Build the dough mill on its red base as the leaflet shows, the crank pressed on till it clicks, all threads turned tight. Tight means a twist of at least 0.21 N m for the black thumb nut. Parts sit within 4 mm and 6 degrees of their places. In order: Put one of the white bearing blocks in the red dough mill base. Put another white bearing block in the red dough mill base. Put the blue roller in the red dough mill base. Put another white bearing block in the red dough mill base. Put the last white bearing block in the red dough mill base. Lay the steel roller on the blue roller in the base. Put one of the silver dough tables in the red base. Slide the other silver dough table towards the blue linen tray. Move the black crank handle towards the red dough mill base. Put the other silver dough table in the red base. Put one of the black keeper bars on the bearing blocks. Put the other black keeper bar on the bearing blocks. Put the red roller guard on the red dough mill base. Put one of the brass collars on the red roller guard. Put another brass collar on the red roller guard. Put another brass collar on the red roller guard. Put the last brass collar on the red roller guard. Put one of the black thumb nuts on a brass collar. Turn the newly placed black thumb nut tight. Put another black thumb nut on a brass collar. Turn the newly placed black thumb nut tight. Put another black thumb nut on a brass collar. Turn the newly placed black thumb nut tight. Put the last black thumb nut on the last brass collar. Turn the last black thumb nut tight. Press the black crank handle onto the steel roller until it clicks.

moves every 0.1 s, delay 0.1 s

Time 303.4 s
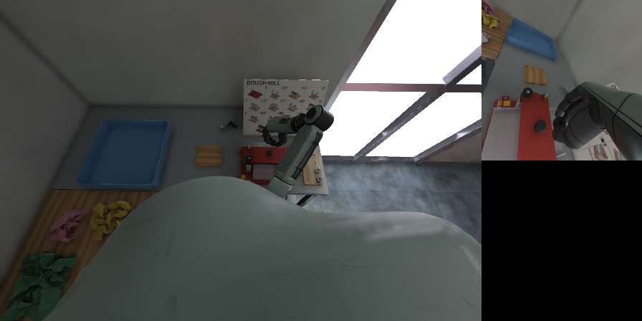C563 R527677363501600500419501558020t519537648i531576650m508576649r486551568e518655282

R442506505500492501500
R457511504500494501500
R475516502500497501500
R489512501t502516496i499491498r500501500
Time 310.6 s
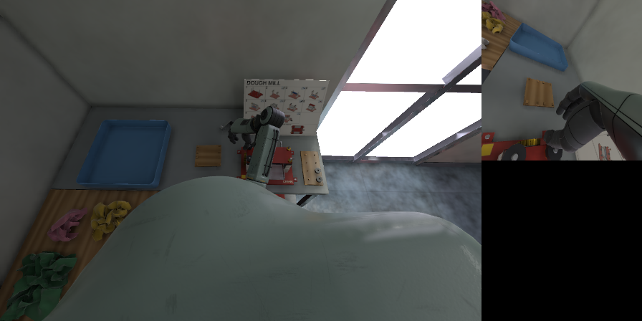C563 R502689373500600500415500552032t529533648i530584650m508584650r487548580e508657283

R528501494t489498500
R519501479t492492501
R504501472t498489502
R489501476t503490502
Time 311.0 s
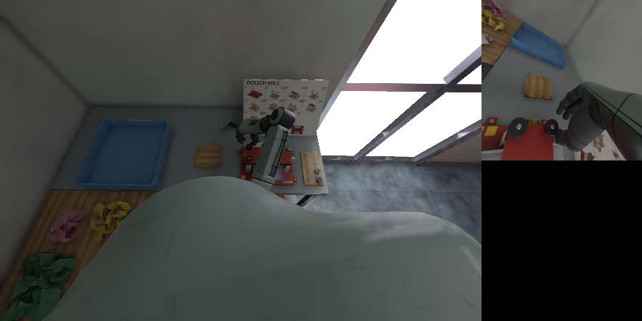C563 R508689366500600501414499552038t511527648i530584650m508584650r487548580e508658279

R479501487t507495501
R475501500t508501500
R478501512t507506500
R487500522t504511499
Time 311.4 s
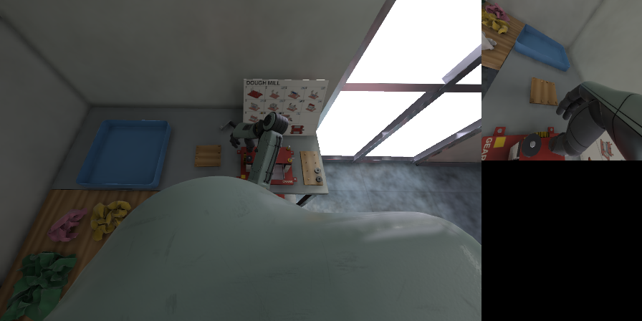C563 R500690367500600500415500552044t524521649i530584650m508584650r487548580e505660276

R499500526t499511499
R514499524t494509499
R524500515t491505499
R527501498t493499500
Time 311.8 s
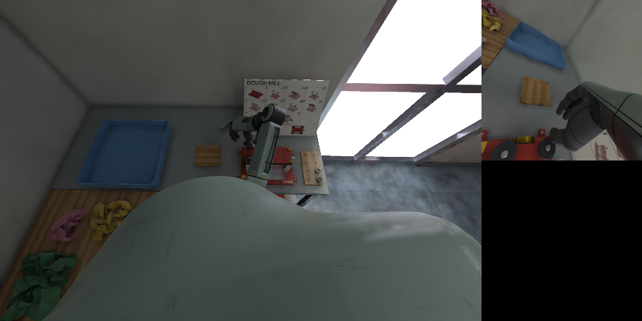C563 R505690374500600500415500552032t521533648i530584650m508584650r487548580e509656284

R522500485t496497501
R509500477t499496501
R496499476t501496501
R486500481t503497500
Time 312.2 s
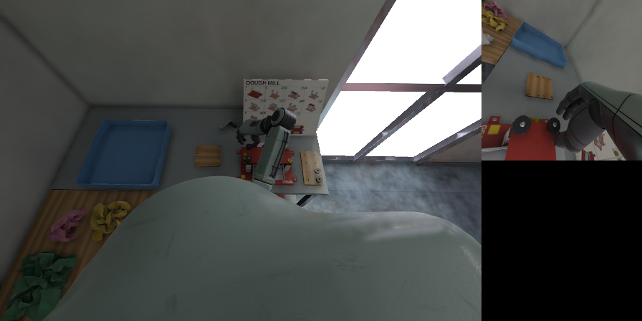C563 R509689366500600501415499552038t514527649i530584650m508584650r487548580e508659278

R479501490t506501500
R476501501t505503500
R478500512t504507500
R487499523t501508499
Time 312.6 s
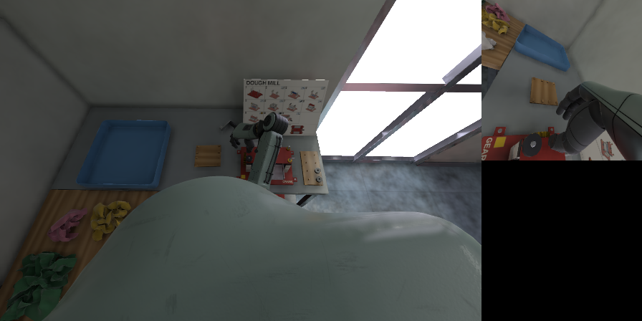C563 R501690366500600501415500552040t522525649i530584650m508584650r487548580e505660277

R499500526t499505499
R514500523t495503499
R524500513t494499500
R527500497t495496501
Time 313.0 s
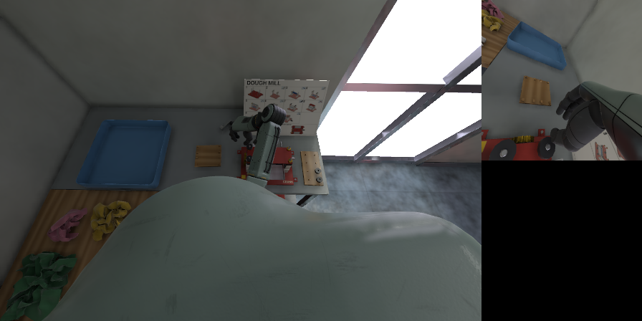C563 R505690374500600500414500552032t520532648i530584650m508584650r487548580e508656284

R521500484t497496501
R508500477
R500499479t501497500
R501500487
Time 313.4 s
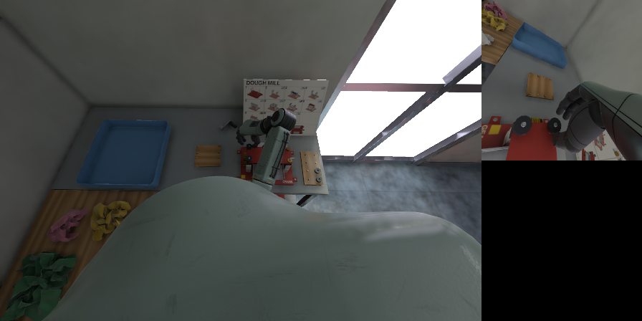C563 R510690366500600501415499552038t516527649i530584650m508584650r487548580e509658278

R504500494t504500500
Rt502501500
hold
hold
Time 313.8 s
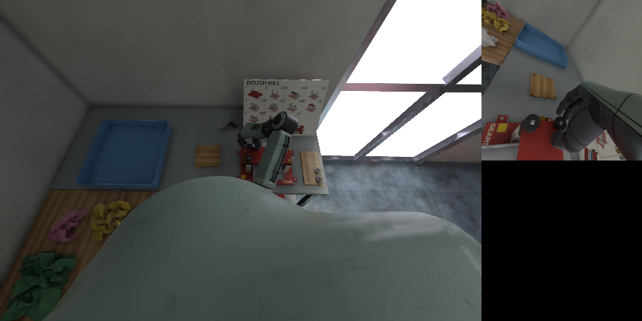C563 R511690365500600501415499552037t519528649i530584650m508584650r487548580e509659277

Rt500501500i500499500m500499500
Rt500505500i500496500m500495500
Rt500508500i500492500m500492500
Rt500510500i500490500m500490500
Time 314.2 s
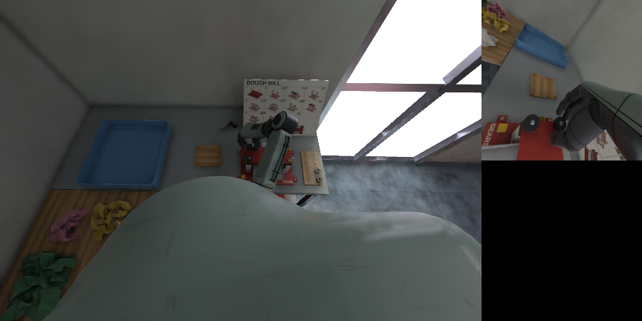C563 R511690365500600500415500552026t519533649i531578650m508578650r487548580e509659277

Rt500509500i500495500m500495500
Rt500498500i500495500m500499500
Rt501512496i499494498m500493497r500500499
Rt503528489i498487495m499486493r500500497
R500500500500501500500t505542482i497481492m499480490r500500496
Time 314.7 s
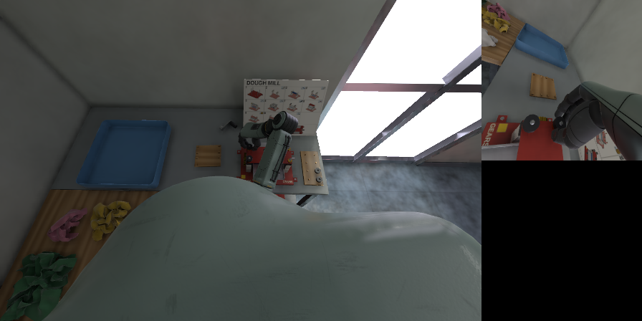C563 R511690365500600500415500552021t519535649i531574650m508575650r487548579e509659277

R500500500500515500500t505541482
R500499500500532500500i497481493m499481491r500500497
R499499500500540500500r500500497
R499499501500539500500m498480491r500500497
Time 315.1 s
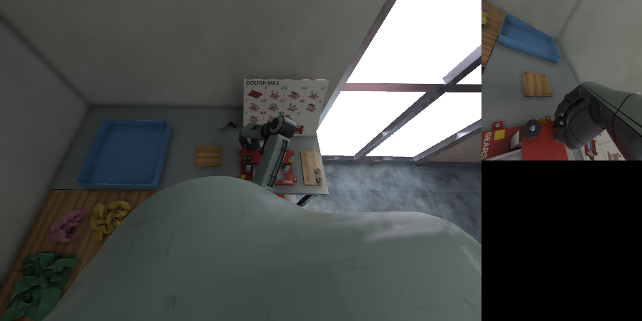C563 R511690365500600500441500581017t516537648i531572649m508575649r487548574e505662268

R500499501500537500500t510540482i496483493r500501497
R501499501501531499500
R501499501501517499500t513539484r500501497
hold
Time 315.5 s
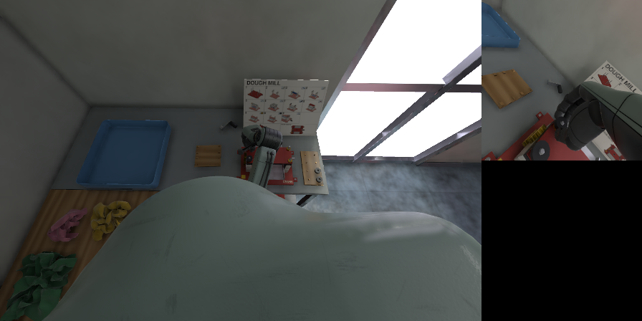C563 R511690364499600500479500598017t513537647i531572649m507575650r487549571e500664259

Rt514538484r500501497
Rt515537484i497484494m500481491
R502499501500505500500t515536485i497485494r500502499
R502499501500518500500r500501499
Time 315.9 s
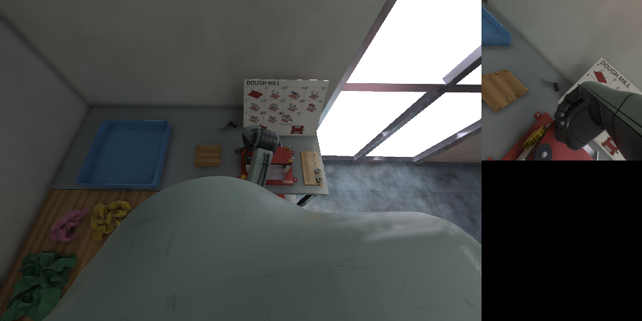C563 R511690364499600500483500599017t514537648i532572649m508575650r487551568e500664258

R501499501500529499500t515536485
R501499501500533499500m499482492
R501499501500534500500
R502499500500534500500t516535486
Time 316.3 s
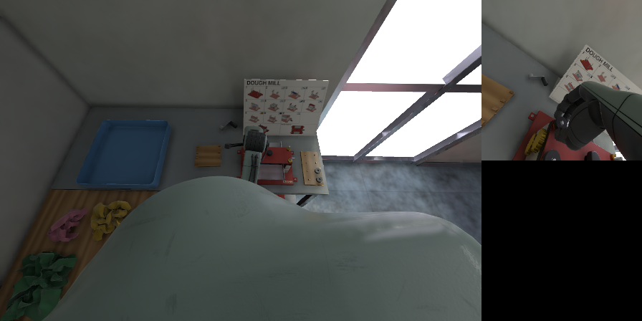C563 R511690365500600500522500597017t513537648i532571649m508575650r487551567e497664255

R502499500500534500500
R502499500500525500500t520534486
hold
Rt521534487m499486493
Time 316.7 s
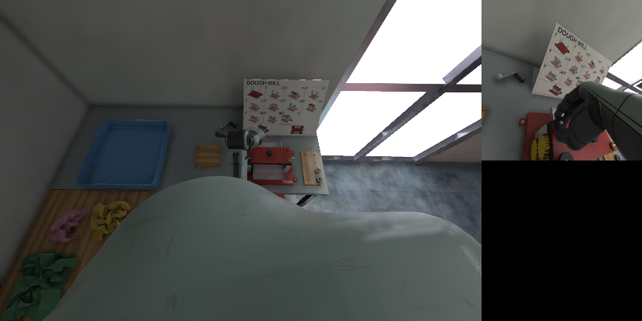C563 R511690365500600501558499581015t512538647i532573649m507571649r487551567e496664256

R498499501499501500500t521533487
Rt522533486m500488494
Ri495482493
R498499501499511500500t523534486
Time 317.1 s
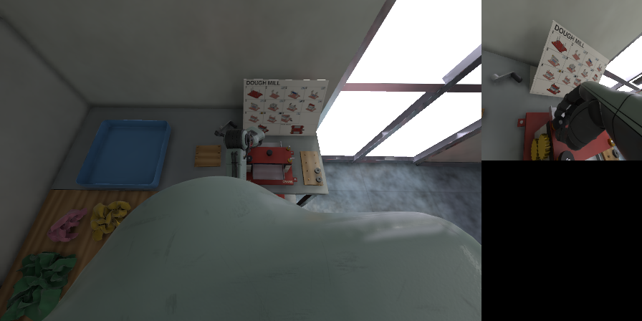C563 R511690364500600501559499581015t513538647i532573649m507571648r487551567e496664257

R497499502499527500500
R498499502499531500500t523535485i496480492
R498499502500519500500
hold
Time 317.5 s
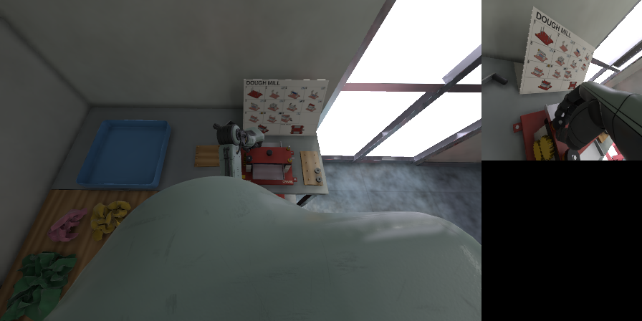C563 R511690364500600501581499558015t511538647i531574650m508571648r487551567e495663262

hold
R498499502499502501500t518531489i496482493m500489495
Rt512514497i498492498m500495498
Rt501500500i500501500m499500500
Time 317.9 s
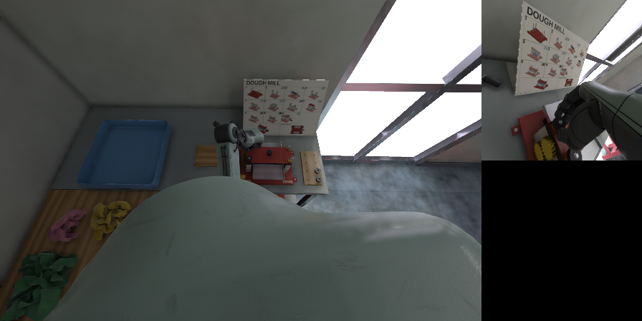C563 R511690365500600501582499557015t509539647i531574649m508571648r487551567e494663263

Rt501499500m499500500
Ri500501500m500501500
Rt503500500i500501500
Rt503499500i500502500m501502500
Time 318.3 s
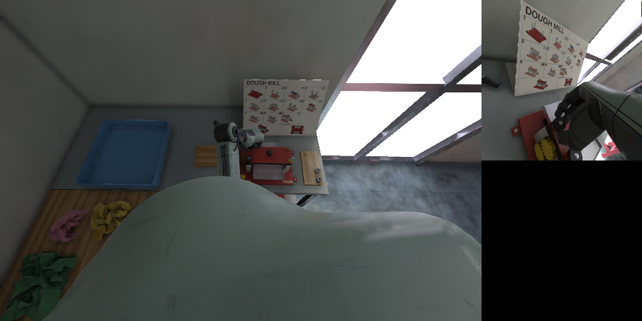C563 R511690365500600501583499555020t508536647i531576650m507573649r487551567e494663263

Rt504494501i500506500m500506500r500499502
Rt509491501i500509500m501511500r500498506
Rt510492501i499506500m501511500r500498509
Rt506497501m501506501r500498508
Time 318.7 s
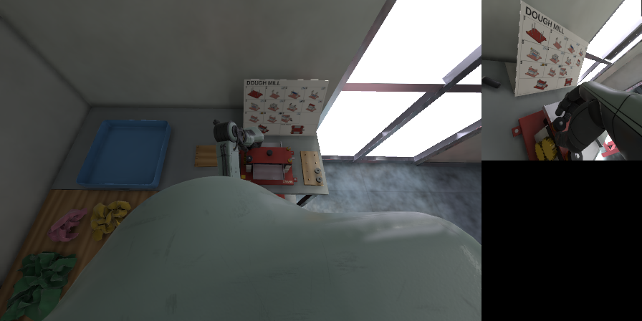C563 R511690365500600501583500555037t517527648i531584650m508583649r487549573e495663264

Rm500501501r500499506
hold
Rt501501500r500500502
hold
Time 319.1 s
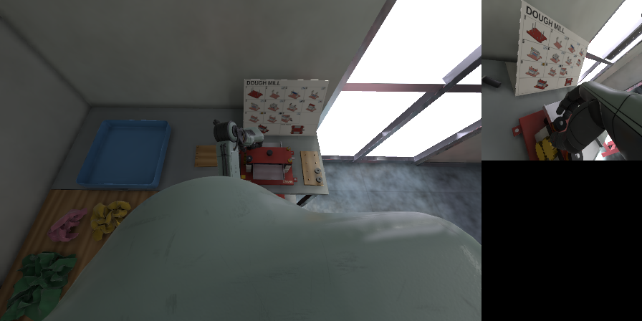C563 R511690365500600501583500555038t519527649i530584650m508585650r487548579e495663264

R501491499
R502479499
R509470497
R520467493499501500500
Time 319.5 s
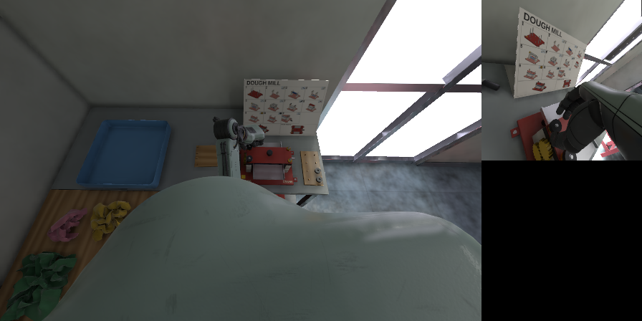C563 R514680364500600501583500555038t520528649i530584650m508585650r487548579e495663266

R536475487499502500500
R550488483500503500500
R557501480500503500500
R559509479500503499500
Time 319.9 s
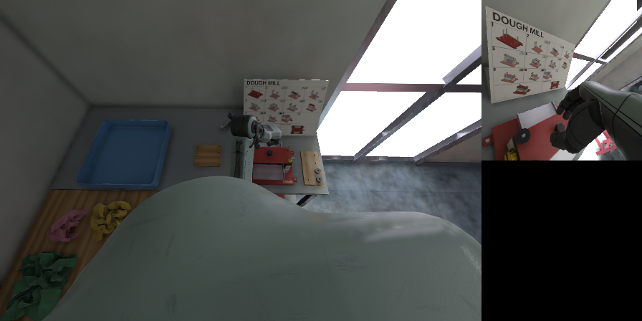C563 R536676356499600500585501552038t520528649i530584650m508584650r487548579e499663265

R559514479500503499500
R558517479500504499500
R558518479500504499500
R558519479500503499500
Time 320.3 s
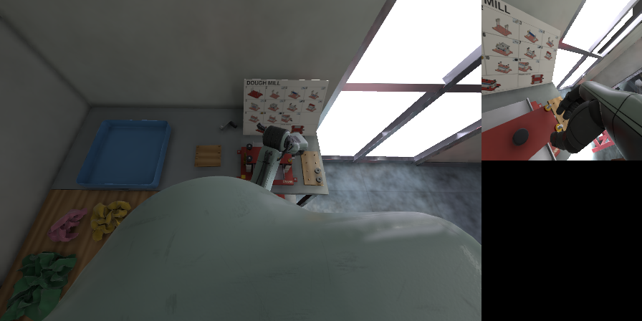C563 R562683347499600500588501548038t520528649i530584650m508584650r487548579e503663259

R558519480500503499500
R558520480500504499500
R556524480500504498500
R554529481500503498500
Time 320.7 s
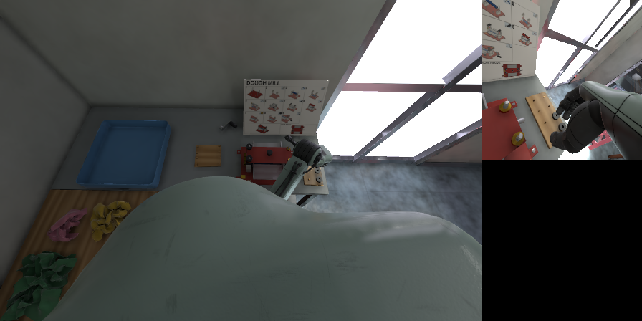C563 R584691339499600500590501544038t520528649i530584650m508584650r487548579e507663259

R546535484500502499500
R536541488500502499500
R523538492500502498500
R511530496
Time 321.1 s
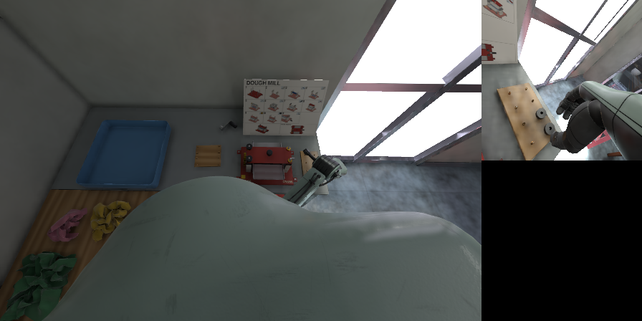C563 R600707333499600500591501541038t520528649i530584650m508584650r487548579e512662260

R503519499
hold
hold
hold
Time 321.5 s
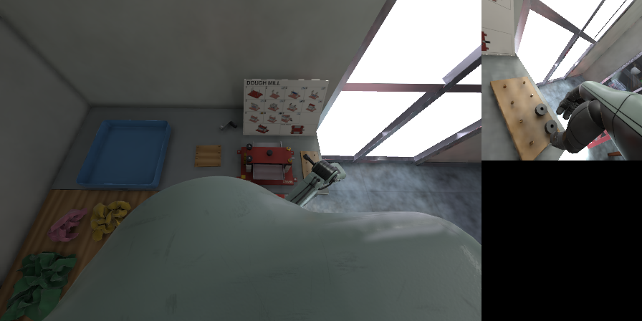C563 R601712333500600500591500541038t520528649i530584650m508584650r487548579e511663259

hold
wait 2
R500500501
hold
hold
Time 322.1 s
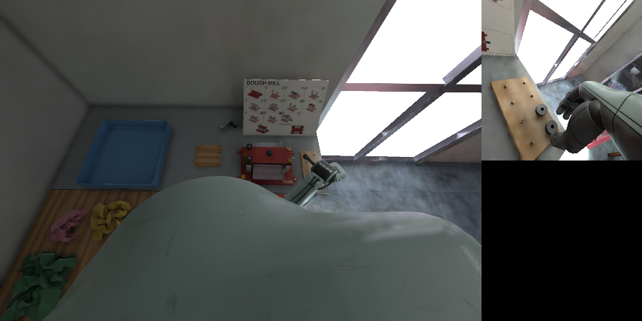C563 R601712333500600500591500541038t520528649i530584650m508584650r487548579e511663259

hold
R498502502
R496505504
R496512503
R498518501
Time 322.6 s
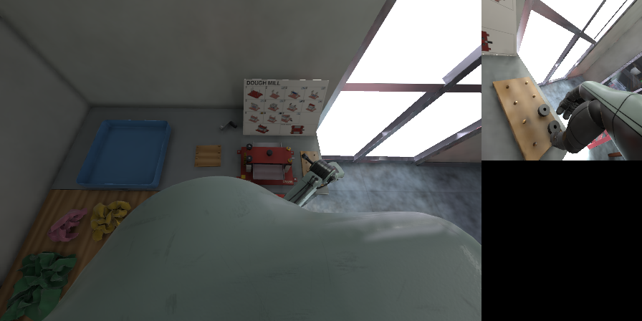C563 R600715334500600500591500541038t520528649i530584650m508584650r487548579e511663259

R500513500
hold
hold
hold
Rt500502500i500499500m500498500
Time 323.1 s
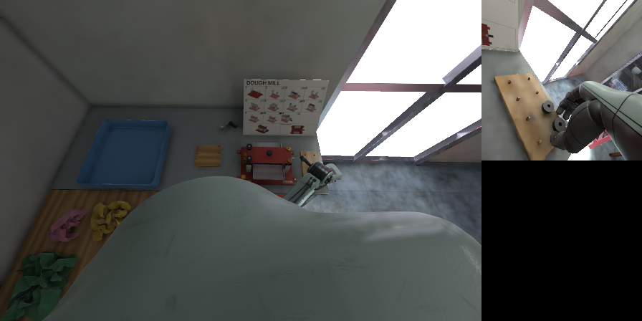C563 R600718334500600500591500541038t520528649i530584650m508584650r487548579e511663259

Rt500505500i500495500m500495500
Ri500492500m500495500
Rt500504500i500495500m500495500
Rt500504500i500495500m500495500
Rt500504500m500496500
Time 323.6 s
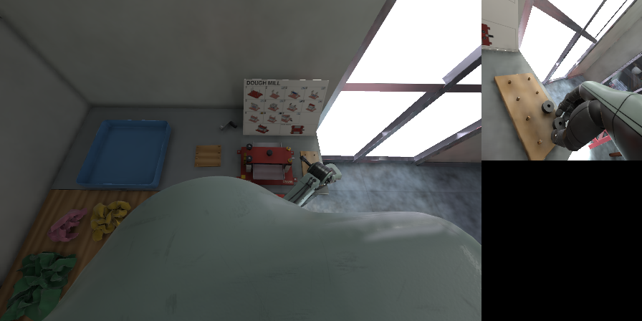C563 R600718334500600500591500541026t520533649i530578650m508578650r487548579e511663259

Rt500502500i500499500m500499500
Rt500508498i500497499m500497498r500500498
Rt501515496i499494498m500494497r500500496
Rt501518494i499493497m499492496
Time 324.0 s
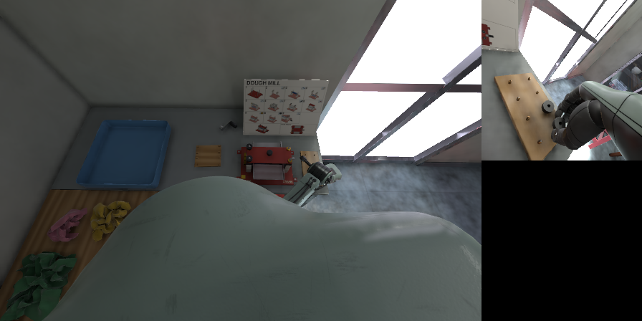C563 R600718334500600500591500541022t520535649i531575650m508576650r487548578e511663259

R500498500t501518495i499491498m499490497r500500496
R499490500i499491498r500500497
R497479501r500500497
R486467505i498490497r500501497
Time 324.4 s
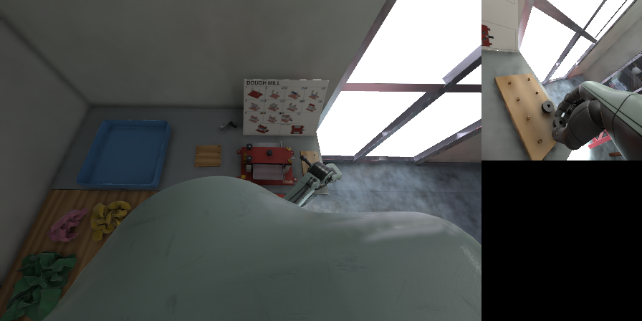C563 R600715334500600500591500541019t520537648i531575650m507575650r487548573e511663259

R473458509500499500500
R460455513500497501500t501514496i498492497m500493497r500501497
R452455516500497501500t501513496m500494497r500501497
R448457517499497501500t501512497i499493498
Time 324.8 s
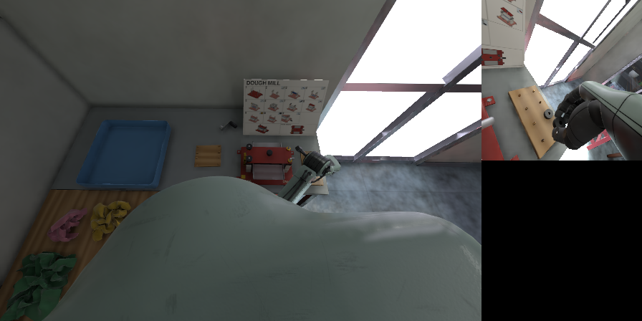C563 R584694340501600501590499544019t519536648i531575650m507574649r487550569e506663258

R447461517499497501500t501514496r500501498
R451469516500497501500t502517495i499491497m500493497r500502499
R458479514500497502500
R472495509
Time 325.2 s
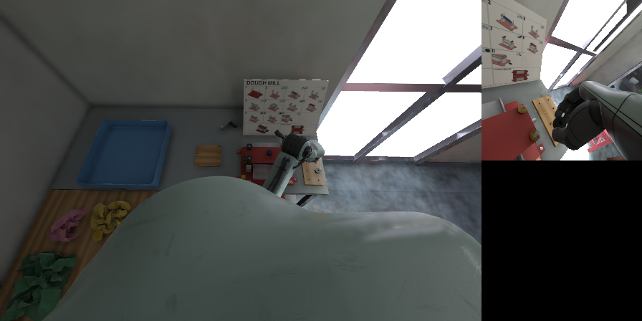C563 R565681346501600501588499547019t520536648i531574650m507574649r487551567e503663260

R486508505t502517495
R495509502
hold
hold
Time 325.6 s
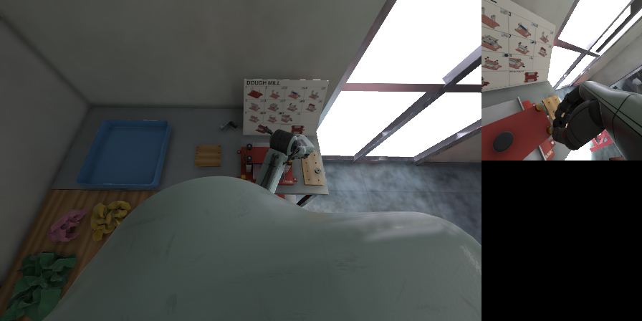C563 R559683348500600500588500548019t520536648i531574649m507574649r487552567e502664259

hold
R498501499500500499500
R497503499501499498500
R498507499
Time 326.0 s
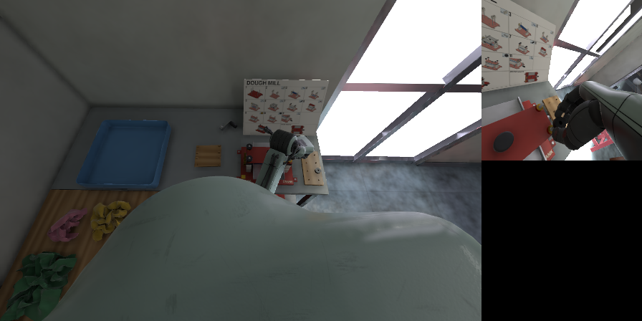C563 R558683348500600501588499548019t520536648i531574649m507574649r487552567e501664258

R499511499
R500512500
R500509500
R500504500
